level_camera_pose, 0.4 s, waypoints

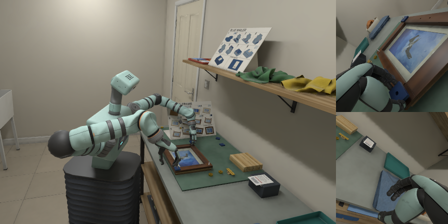R 26 482 775, 0 100 0, 99 0 -11, 33, tips 13 17 105, 20 62 105, 6 62 105. L 218 731 1487, 4 100 1, -29 0 96, 29, tips 12 -16 104, 21 -57 106, 5 -58 104. Base. Camera 1635, 2 33 95, 100 -5 0
R507620444500600500599500489033t500500500i500500500m500500500 L555683622504600501471500596029t500500500i500500500m500500500 B500500500

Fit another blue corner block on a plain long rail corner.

Rt500500499m500499500 L555683621504600501471500596015t502486498i499507498m500506498
